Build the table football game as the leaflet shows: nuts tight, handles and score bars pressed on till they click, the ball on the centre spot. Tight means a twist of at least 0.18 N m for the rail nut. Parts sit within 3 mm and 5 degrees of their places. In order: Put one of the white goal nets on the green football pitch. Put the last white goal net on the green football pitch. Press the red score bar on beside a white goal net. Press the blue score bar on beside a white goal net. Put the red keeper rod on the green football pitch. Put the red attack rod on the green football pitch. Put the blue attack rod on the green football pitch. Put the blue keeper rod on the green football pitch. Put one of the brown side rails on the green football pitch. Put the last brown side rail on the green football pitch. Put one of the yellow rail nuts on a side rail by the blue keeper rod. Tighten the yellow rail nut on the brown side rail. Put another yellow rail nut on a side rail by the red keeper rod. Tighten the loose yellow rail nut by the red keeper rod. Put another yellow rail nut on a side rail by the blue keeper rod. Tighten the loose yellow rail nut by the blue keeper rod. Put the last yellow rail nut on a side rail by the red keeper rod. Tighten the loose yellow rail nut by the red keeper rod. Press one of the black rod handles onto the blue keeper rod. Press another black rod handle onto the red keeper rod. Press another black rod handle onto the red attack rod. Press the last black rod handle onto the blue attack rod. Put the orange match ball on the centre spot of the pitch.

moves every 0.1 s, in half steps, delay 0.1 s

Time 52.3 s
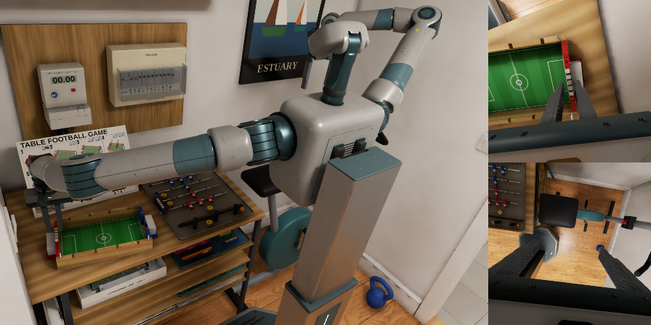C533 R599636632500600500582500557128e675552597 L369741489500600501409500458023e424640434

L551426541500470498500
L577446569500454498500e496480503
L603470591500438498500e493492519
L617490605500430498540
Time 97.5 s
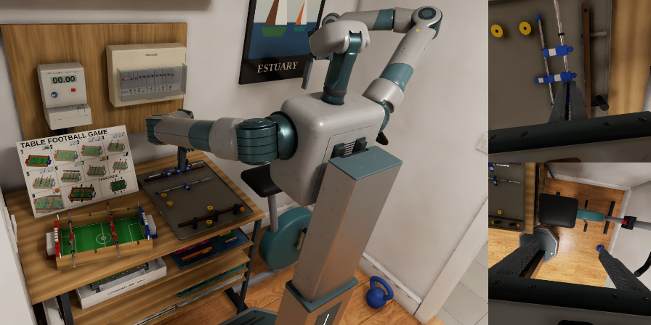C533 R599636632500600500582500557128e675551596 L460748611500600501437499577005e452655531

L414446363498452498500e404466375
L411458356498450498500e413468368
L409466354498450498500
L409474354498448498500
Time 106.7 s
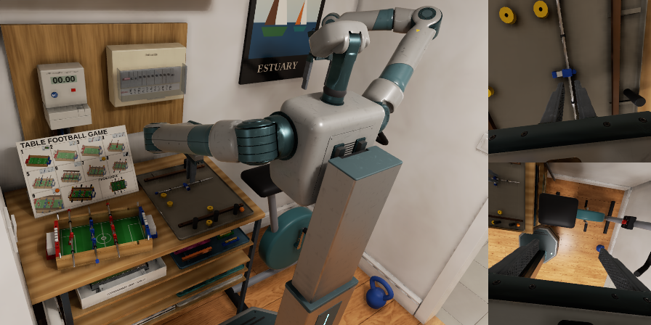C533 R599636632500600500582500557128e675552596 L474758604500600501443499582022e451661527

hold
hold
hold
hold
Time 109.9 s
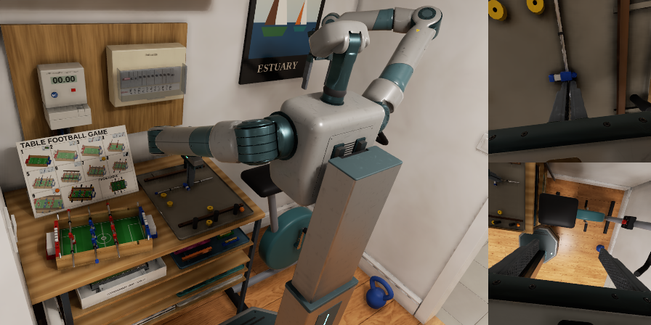C533 R599636632500600500582500557128e675552596 L473766604500600500443500582005e454665528

hold
hold
hold
L500482498
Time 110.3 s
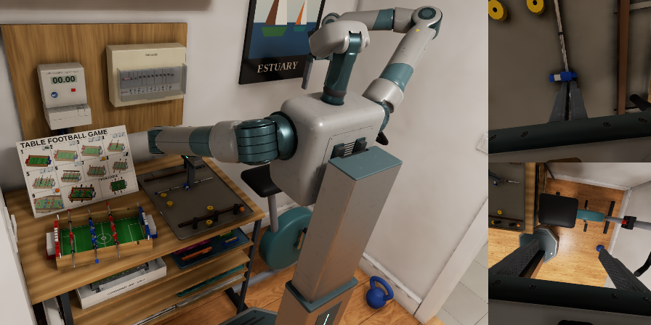C533 R599636632500600500582500557128e675552596 L473766604500600500443500582005e454665528

L499462496
L492432485500494500500
L483412466500486500500
L461402433498470500500e428446442
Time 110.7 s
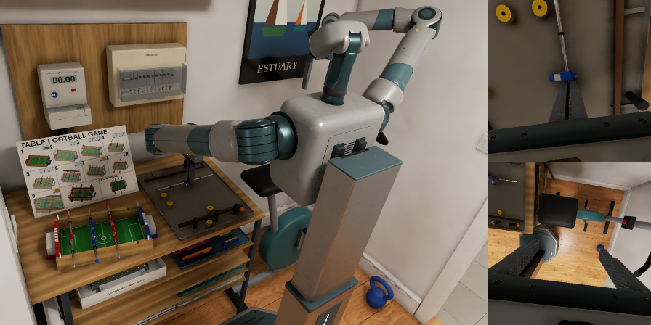C533 R599636632500600500582500557128e675552596 L473759604500600501442499581005e452662527

L444404401498456498500e414446412
L431416377498442498500e410452386
L424430362498436498500e413458368
L419444355498432498500
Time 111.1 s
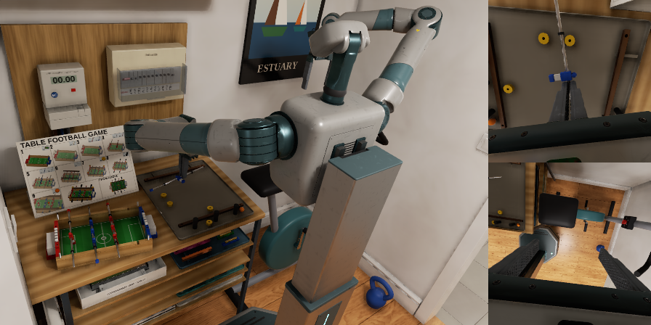C533 R599636632500600500582500557128e675551596 L464744589500600501423499564005e438654514

L416456351498430498500
L416466349498430498500
L416474347498428498500
L416482347498428500500e466472345
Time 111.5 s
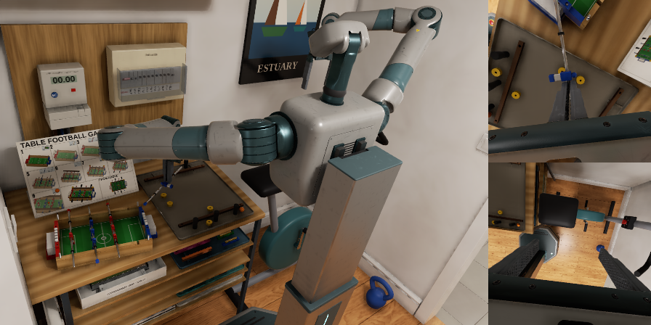C533 R599636632500600500582500557128e676552596 L451737565500600501405500530005e426649489

L416492347498428500500e477472348
L416504349498428500500e487476352
L417516353500430498500e497478359
L425534366500436498500
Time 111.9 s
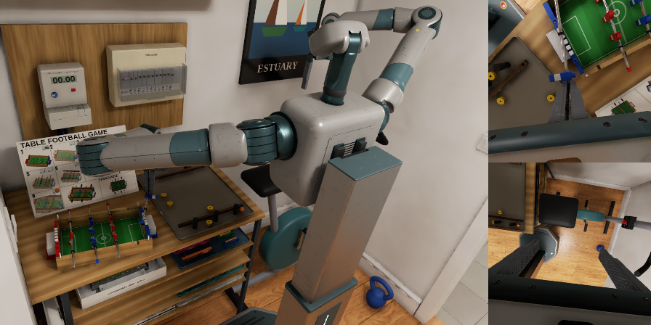C533 R599636632500600500582500557128e675552597 L437737541500600500401500489005e422644463

L436550384500446500500
L457556418498462500500
L474550451
L489532479
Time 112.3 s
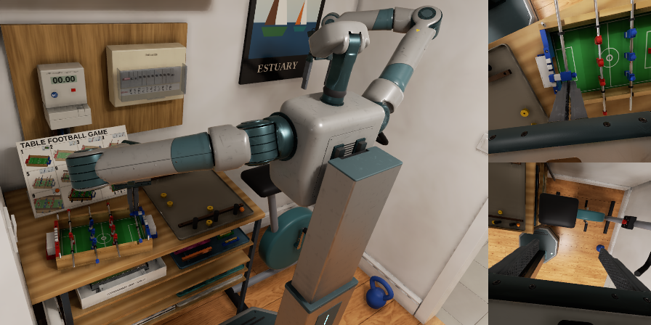C533 R599636632500600500582500557128e675552597 L427745523501600500408501461005e423643445

L497516492
L502504498500498502500
hold
hold
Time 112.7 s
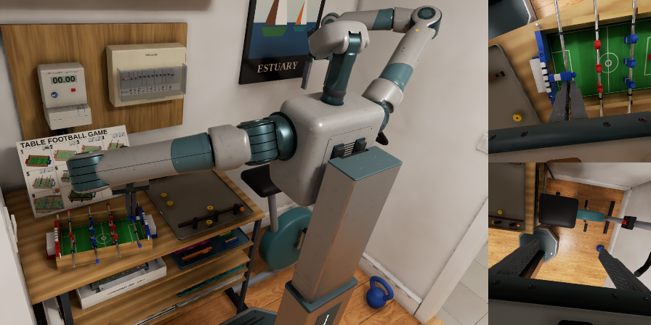C533 R599636632500600500582500557128e675552597 L426748521500600500409500459005e423644444

hold
hold
hold
hold
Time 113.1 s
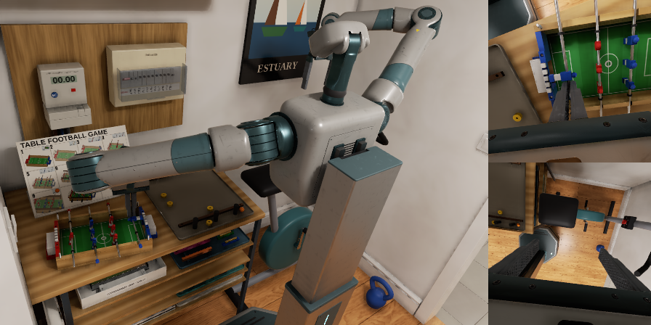C533 R599636632500600500582500557128e675552597 L426748521500600500409500459005e423644444

L502498502
hold
hold
hold
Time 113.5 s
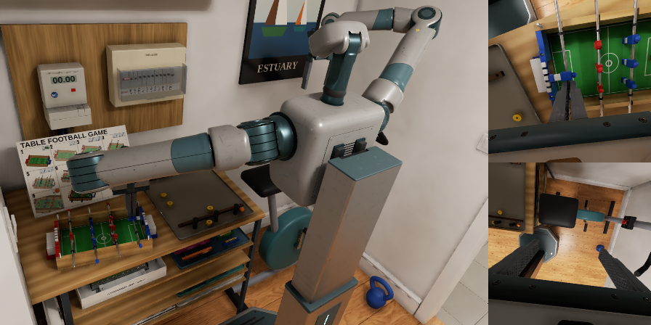C533 R599636632500600500582500557128e675552597 L426748521500600500409500459005e423644444

hold
hold
hold
hold
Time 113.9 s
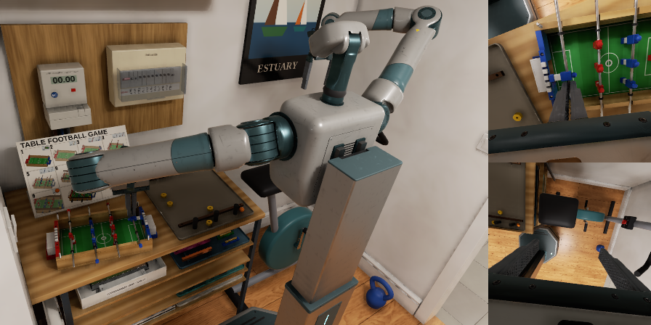C533 R599636632500600500582500557128e675552597 L426748522500600500409500459005e423644444

hold
L502510500
L500522500502502500500
L500530500
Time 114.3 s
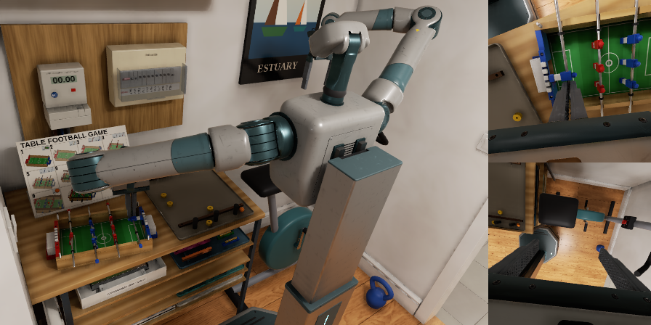C533 R599636632500600500582500557128e675552597 L426749522500600500409500459005e423644444

L500530498
L502526498500500500500
L502522498500500500514
L502514500500500500512
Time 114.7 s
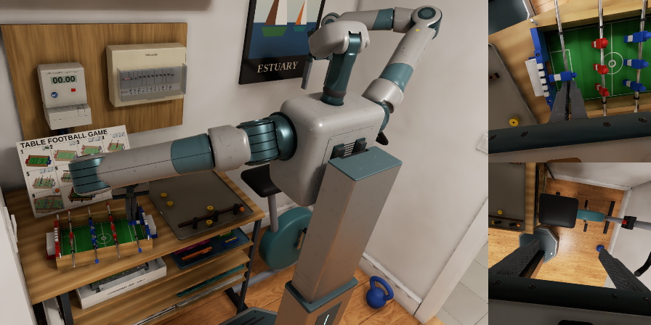C533 R599636632500600500582500557128e675552597 L426754522500600501409501459006e423647445

hold
hold
hold
hold
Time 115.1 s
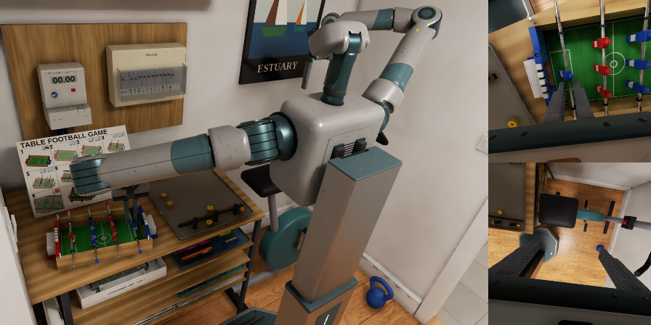C533 R599636632500600500582500557128e675552597 L426755522500600501409501460017e424648446

L502498498
hold
hold
hold
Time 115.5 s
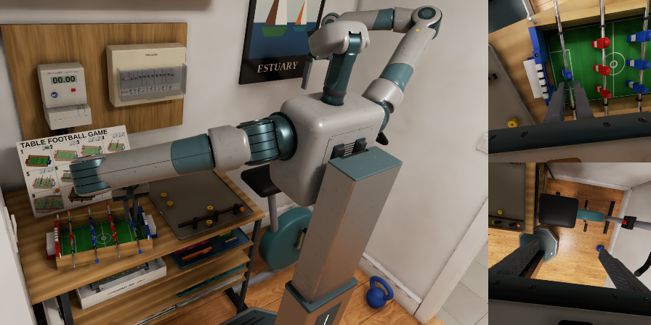C533 R599636632500600500582500557128e675552597 L426756522500600501409501460017e424648446

hold
L502482500
L502462500
L504440499
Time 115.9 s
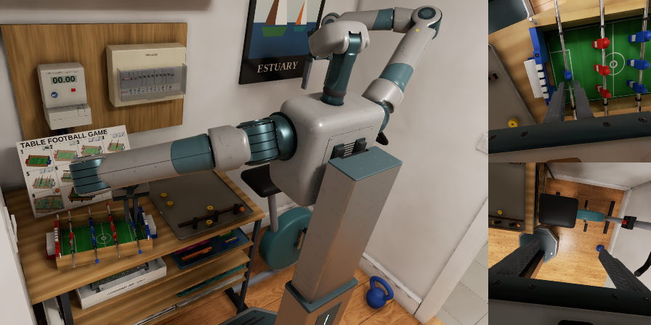C533 R599636632500600500582500557128e675552597 L426755522500600501409501460017e424648446

L510428500500504500500
L531430507500518500500e494472499
L560440519500534500507e492478515
L596456532500556500500
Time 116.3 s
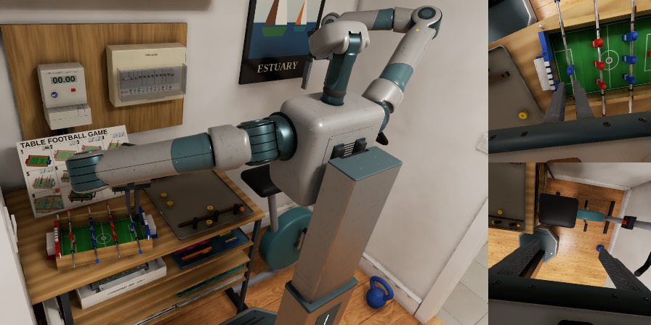C533 R599636632500600500582500557128e675552597 L428744523500600501407501464017e423643444

L626470543500574500500
L647484550500588500500
L658498555498594500500
L662510554500596500500
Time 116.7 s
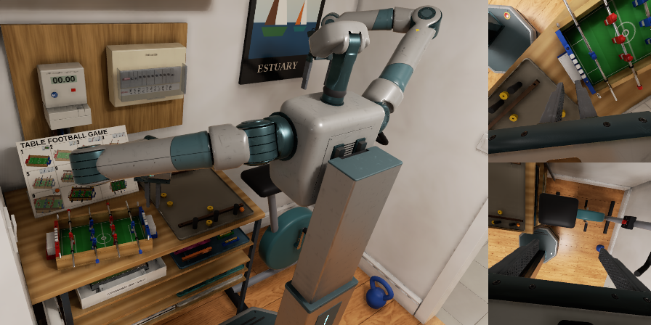C533 R599636632500600500582500557128e675552597 L448739530500600501400500505024e422644451

L662522554500596500500e516548631
L660538552500594500500e525554638
L652552552500590500500e536558640
L632568544500578500500e543562625
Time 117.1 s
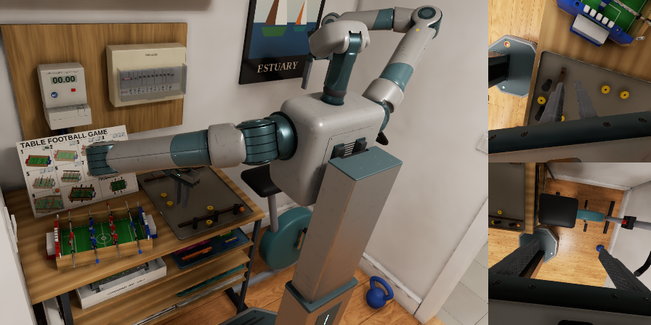C533 R599636632500600500582500557128e675551597 L474744539500600500417500556024e424652471

L609576536500564500500
L574574523502542500500
L542562512502524500500
L517538503
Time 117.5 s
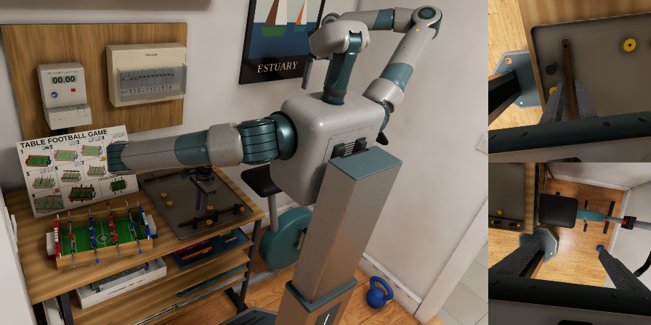C533 R599636632500600500582500557128e675551597 L491756545500600500441500581024e431662489

hold
hold
hold
L502500498
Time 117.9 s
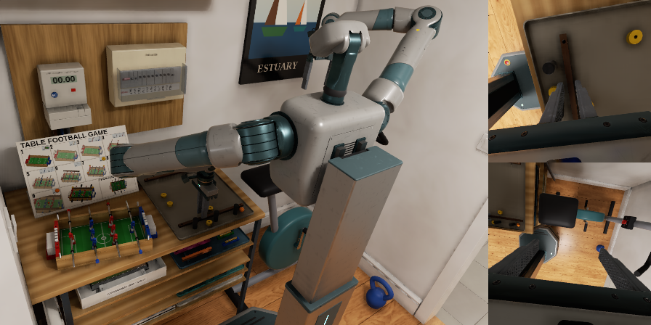C533 R599636632500600500582500557128e675551597 L492759546500600500443500582024e433665491

hold
hold
hold
hold
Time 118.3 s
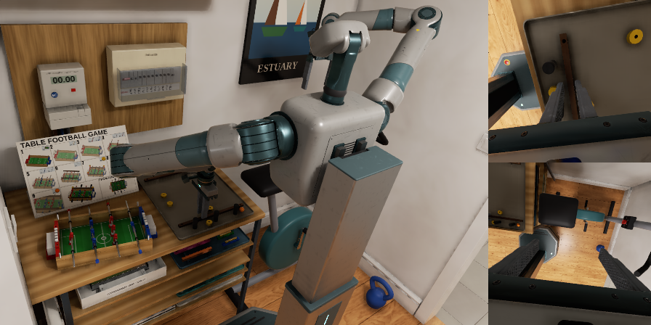C533 R599636632500600500582500557128e675551597 L492759546500600501443500582024e433665491

hold
L500498498
hold
hold
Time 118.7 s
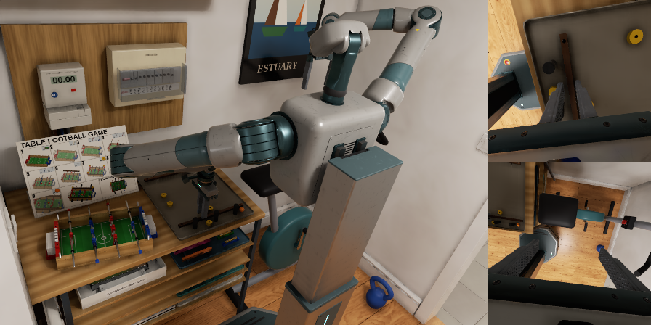C533 R599636632500600500582500557128e675551597 L493759546500600501443500582024e433665491

hold
hold
hold
hold
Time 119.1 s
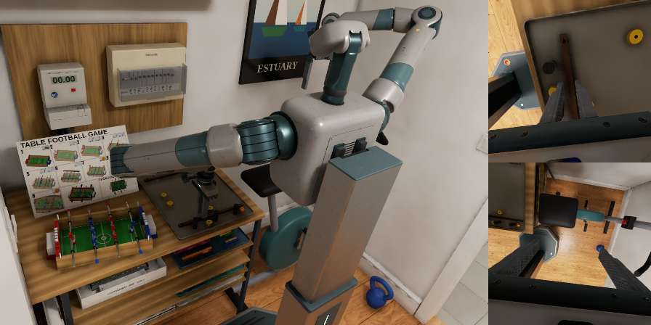C533 R599636632500600500582500557128e675551597 L492759546500600501443500582024e433665491

hold
hold
hold
hold
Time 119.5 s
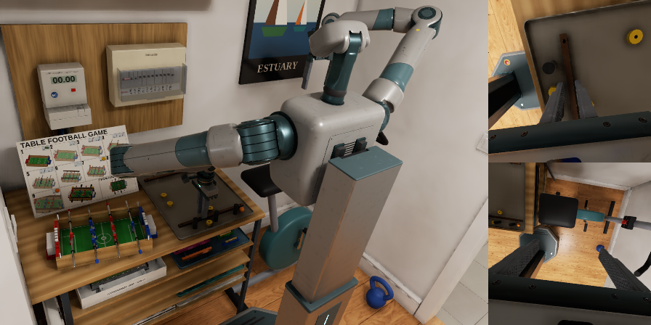C533 R599636632500600500582500557128e675551597 L492759546500600501443500582024e433665491

hold
hold
hold
hold
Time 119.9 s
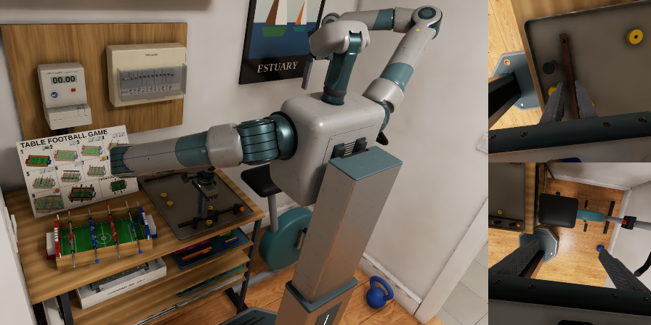C533 R599636632500600500582500557128e675551597 L492759546500600501443500582024e433665491

hold
hold
hold
hold
